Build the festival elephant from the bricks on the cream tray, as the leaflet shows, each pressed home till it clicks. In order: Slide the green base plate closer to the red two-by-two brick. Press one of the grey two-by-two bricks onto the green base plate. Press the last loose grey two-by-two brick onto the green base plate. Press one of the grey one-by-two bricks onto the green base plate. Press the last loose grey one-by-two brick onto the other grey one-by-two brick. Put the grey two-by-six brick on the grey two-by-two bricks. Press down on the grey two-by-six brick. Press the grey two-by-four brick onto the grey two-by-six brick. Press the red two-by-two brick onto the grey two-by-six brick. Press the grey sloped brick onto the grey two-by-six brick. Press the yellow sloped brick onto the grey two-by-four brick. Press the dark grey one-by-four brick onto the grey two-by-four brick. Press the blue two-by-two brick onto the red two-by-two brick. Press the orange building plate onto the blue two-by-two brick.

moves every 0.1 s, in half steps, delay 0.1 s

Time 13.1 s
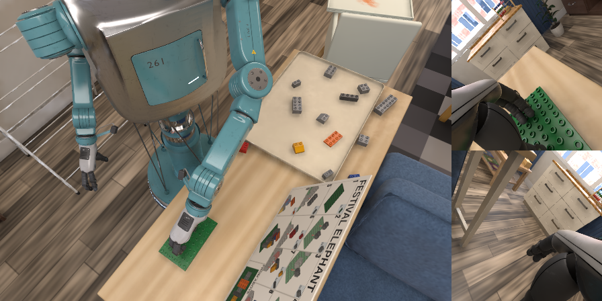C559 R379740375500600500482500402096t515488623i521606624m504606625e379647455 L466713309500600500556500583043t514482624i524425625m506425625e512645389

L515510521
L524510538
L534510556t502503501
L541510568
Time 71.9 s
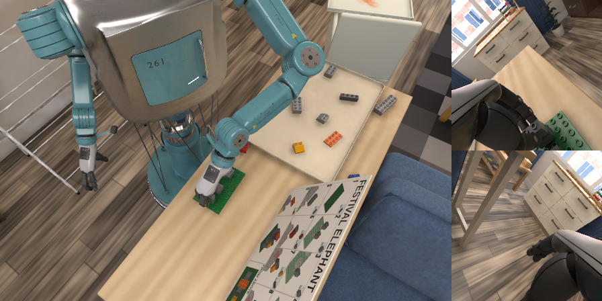C559 R379740374500600500482500402096t515488623i521606624m504606625e379647455 L481706338498600500552501585010t515466624i523442625m506441625e548645407

L500508500
L500508500
L500510500
L500514500
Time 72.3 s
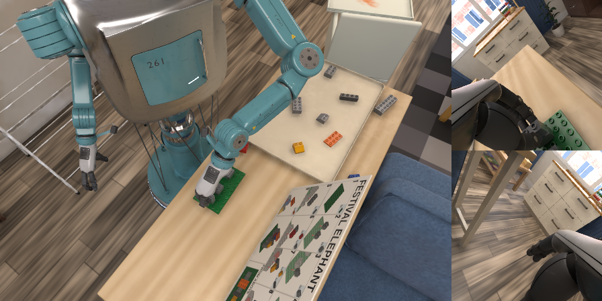C559 R379740374500600500482500402096t515488623i521606624m504606625e379647455 L481707338498600500552501585010t515467624i523442625m506441624e548645407

L500514500
Lt502477491m500508497
L502510501
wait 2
L500504500500500500500t501488496i499506498m500504498
L498500499t500500501i500501500m500501500
L498500499t500501500i500499500m500499500
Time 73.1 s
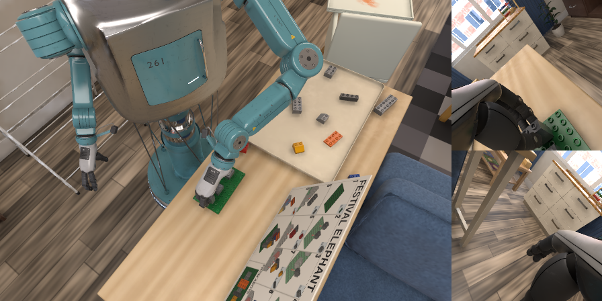C559 R379740375500600500482500402096t515488623i521606624m504606625e379647455 L481708338498600499552502585010t515467624i523442625m506441624e547646407

L498500499t500501500i500498500m500498500
L500494500t500501499i500498500m500497500
L500484500t500502500i500497500m500497500
L500472500t500506500i500492500m500494500
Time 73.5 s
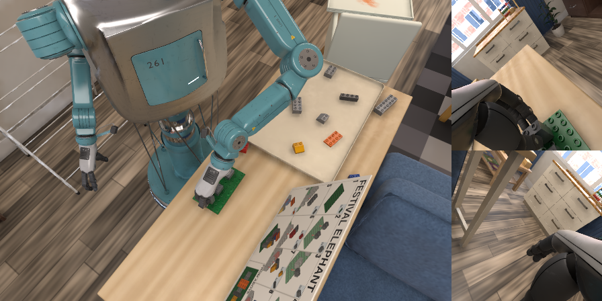C559 R379740374500600500482500402096t515488623i521606624m504606625e379647455 L481707338498600500552501585015t515470624i523440626m506439625e547646407

L500464500t500505500m500494500
L500454500
L500450500m500498501
L500466500t501500500
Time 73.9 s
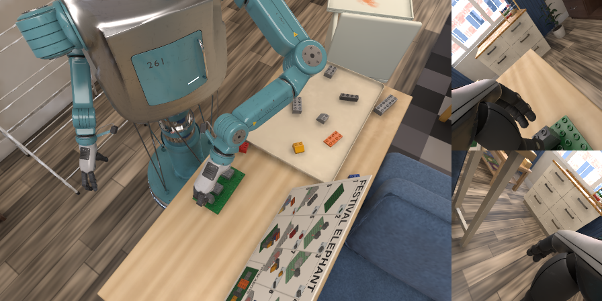C559 R379740374500600500482500402096t515488623i521606624m504606625e379647455 L481700338498600499552502585027t514475624i523432626m506433625e549643406

Li501500500
hold
hold
L498500499e497510503
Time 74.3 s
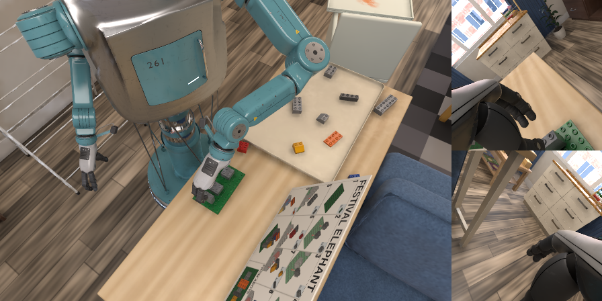C559 R379740374500600500482500402096t515488623i521606624m504606625e379647455 L481695338498600500552502585028t515475624i524432626m506432626e550641405

Le487538517
Le475562528
Le466570532
L500500500e458568531
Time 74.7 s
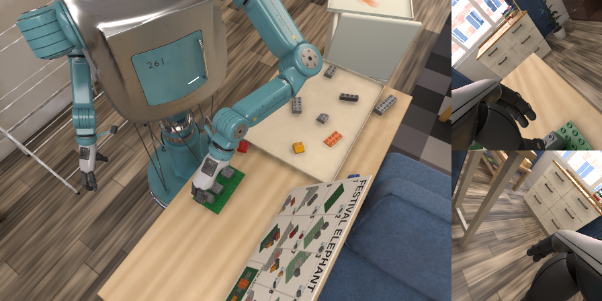C559 R379740374500600500482500402096t515488623i521606624m504606625e379647455 L481695338497600500552502585028t515475624i524432626m506432626e547648408

Le451564532
Le445560530
Le440556528
Le432550526
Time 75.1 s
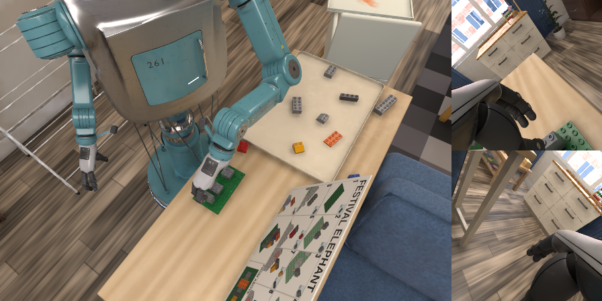C559 R379740374500600500482500402096t515488623i521606624m504606625e379647455 L481695338497600500552502585028t515475624i524432626m506432626e537662415

Le427544522
Le432536518
hold
L500500500
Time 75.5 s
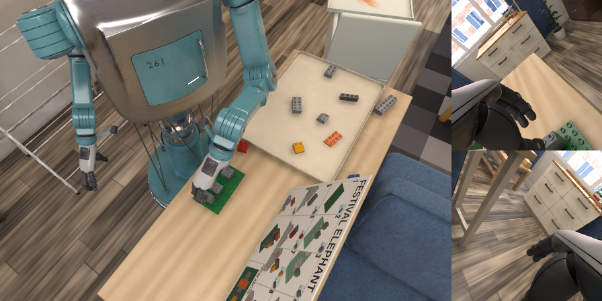C559 R379740374500600500482500402096t515488623i521606624m504606625e379647455 L481695338497600500552502585028t515475624i524432626m506432626e522671419

hold
hold
hold
L528500510t500505500i500494500m500495500
L560500524t500506500i500493500m500493500e545498530
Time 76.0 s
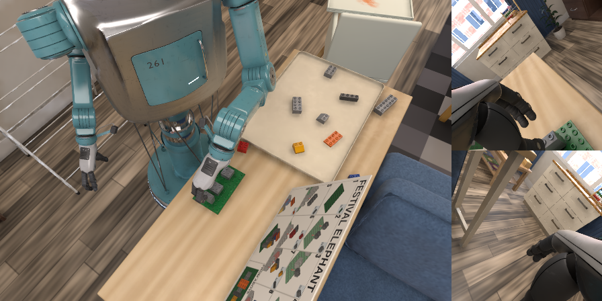C559 R379740374500600500482500402096t515488623i521606624m504606625e379647455 L481695338498600500552502585028t515475624i524432626m506432626e521672420

L591498539
L611498547t500503500
L623498550
L625498551
